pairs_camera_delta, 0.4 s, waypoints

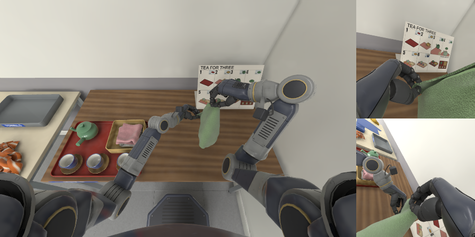R 142 -55 510, -25 39 89, -74 -67 8, 0, tips 17 45 122, 24 52 124, 5 56 124, -10 43 56, -22 42 51. L 103 -13 695, 84 31 44, 1 82 -58, 0, tips 16 -43 122, 24 -56 124, 5 -54 123, -10 -40 59, -21 -40 53. Base. Head 0 54. Camera 765, 0 -58 -82

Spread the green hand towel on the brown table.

R: position x=+0 y=+0 z=-1 rotation rx=-0.1 ry=-0.3 rz=-0.4 thumb thumb_x=+1 thumb_y=+19 thumb_z=-10 index index_x=-3 index_y=-8 index_z=-3 middle middle_x=+0 middle_y=-12 middle_z=-6 ring ring_x=+0 ring_y=+0 ring_z=+1 little little_x=+1 little_y=-1 little_z=+0 | L: position x=-3 y=+1 z=-1 thumb thumb_x=+2 thumb_y=-21 thumb_z=-9 index index_x=-3 index_y=+12 index_z=-5 middle middle_x=+0 middle_y=+10 middle_z=-5 ring ring_x=-1 ring_y=-2 ring_z=-2 little little_x=+0 little_y=-1 little_z=-1 | base forward=+0 left=+0 turn_left=+0.0
